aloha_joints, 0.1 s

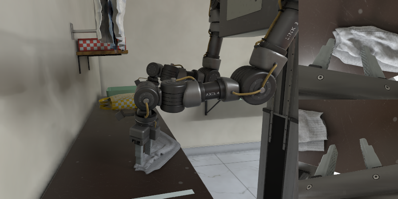R joints 5 6 -16 103 55 -93 -72, 466 -276 892, 26 -1 -97, 53 -84 15, 44. L joints 18 -10 -3 73 -3 -87 -27, 535 119 843, 6 -15 -99, -59 -80 9, 50. Torso joints 928. Base. Camera 605 752 1162, -15 -97 -20, -99 16 -4
[0.313, -0.172, -0.061, 1.278, -0.059, -1.525, -0.468, 0.46, 0.084, 0.100, -0.272, 1.794, 0.958, -1.618, -1.254, 0.40, 0.928, 0.000, 0.000, 0.000]

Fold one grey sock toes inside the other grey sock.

[0.308, -0.170, -0.058, 1.264, -0.061, -1.507, -0.470, 0.46, 0.084, 0.101, -0.272, 1.795, 0.958, -1.618, -1.254, 0.40, 0.928, 0.000, 0.000, 0.000]
